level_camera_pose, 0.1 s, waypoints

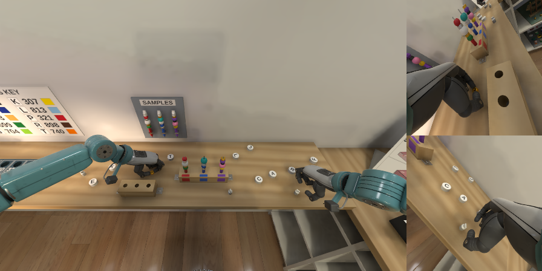R 345 516 257, 0 100 0, -17 0 99, 14, tips 17 26 106, 17 68 108, 7 44 74. L -198 544 335, 0 100 0, -87 0 -49, 3, tips 18 -33 106, 19 -58 107, 6 -43 70. Base. Head 0 45. Camera 548, 0 71 71, 100 0 0
R586629314500600500483500599014t500500500i500500500m500500500 L450636334500600500413500451003t500500500i500500500m500500500 B500500500 E500500

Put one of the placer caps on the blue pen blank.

R586629314499600501482499598014 L455612334500600500408500462000t500495498i500505498m500500495 B499500500 E499500
